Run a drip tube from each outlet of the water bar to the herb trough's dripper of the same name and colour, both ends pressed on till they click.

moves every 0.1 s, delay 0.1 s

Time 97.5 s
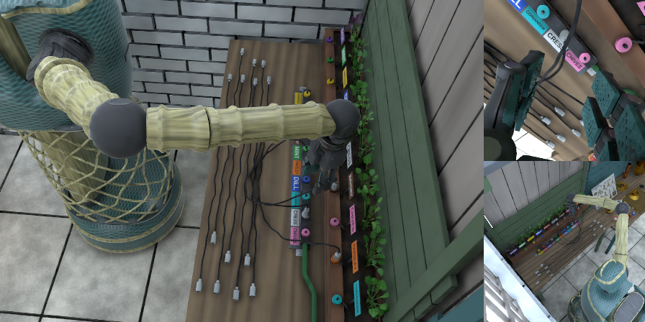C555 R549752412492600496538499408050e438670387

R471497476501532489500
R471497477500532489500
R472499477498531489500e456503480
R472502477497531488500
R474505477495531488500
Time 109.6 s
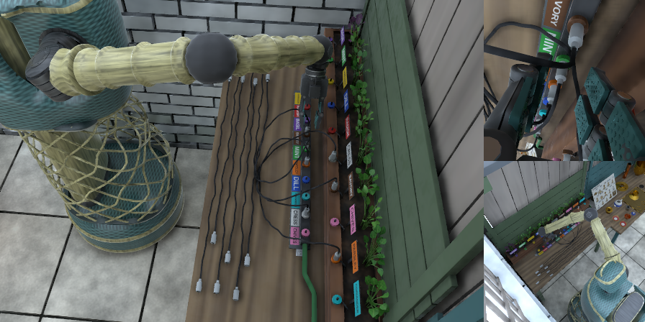C555 R556777490496588453600500492044e481671443

R501439520500500500506
R501437519
R499438519501500500500
R495446523505500500500
R488457528510500499500
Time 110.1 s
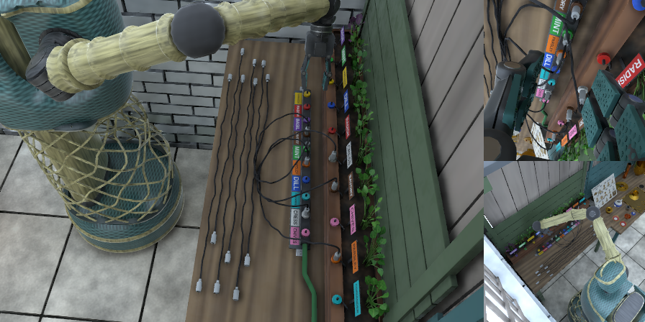C555 R555743501497590456600500492050e474657447

R479475534518501498500
R472492539525501498500
R468507542529500498500
R466517544531500498500
R468526545533500498500
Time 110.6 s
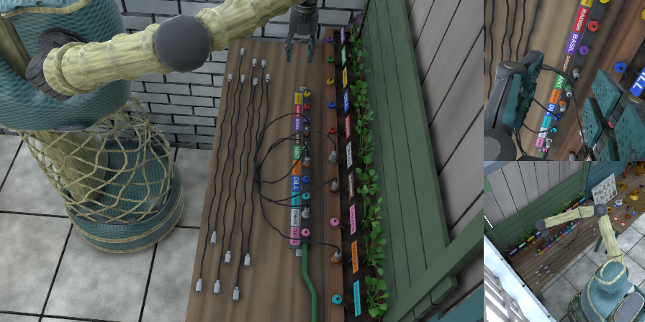C555 R542738520500600494600500492050e469657434

R472531543533500497500
R476539540533501498500
R479545538533501498500
R483548535532500498500
R486548531530500497500e504569471
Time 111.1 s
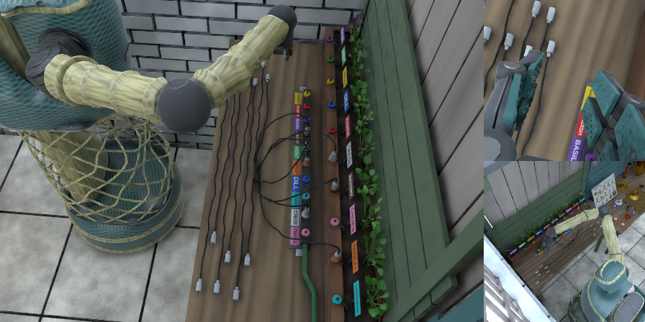C555 R529757541504586551600500492050e468680412

R490549524527501498500e502568476
R493547518524500498500e500569479
R496545513521500498500e499568484
R498541509519500498500e497565488
R498536506516501499500e492566487
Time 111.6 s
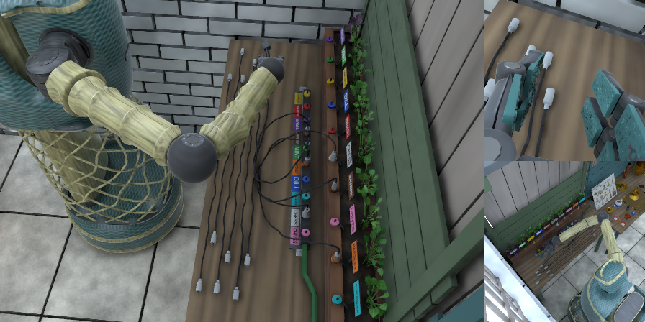C555 R526783552506553585600500492050e470719401

R498527504511501499500e490561489
R498519502507501499500
R499510502
hold
hold
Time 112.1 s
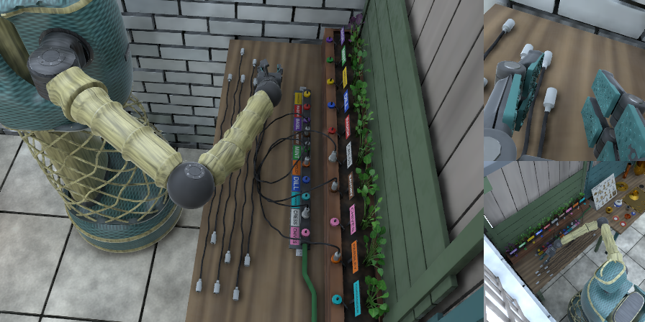C555 R526791553508542590600500491050e468737398

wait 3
R499501501
hold
R499501501
hold
hold
R499504504500499500472
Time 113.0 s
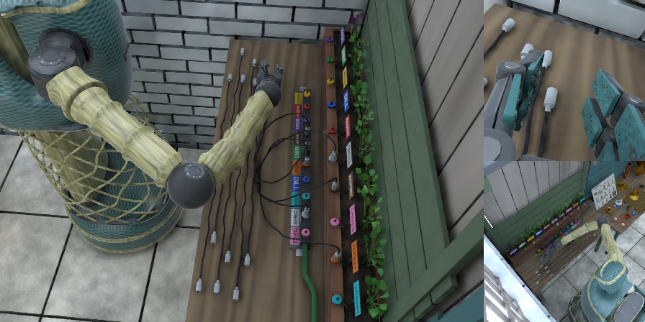C555 R526791553508543590600500491050e468737398

R498507507
R498513511
R499516514
R499517514
R499516511
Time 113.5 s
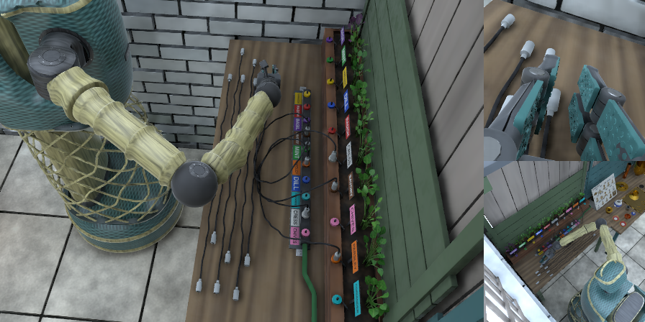C555 R526797558507542590600500492022e471742403

R499513506
R499510503
R498507502
R499504502
R499503502
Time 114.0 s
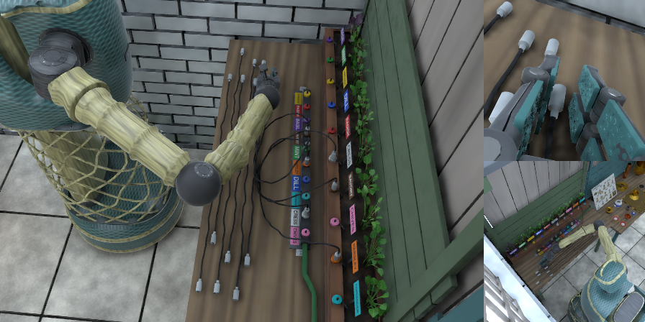C555 R526803560507542590600500492022e471745404

hold
R499503502500500499478
hold
hold
hold
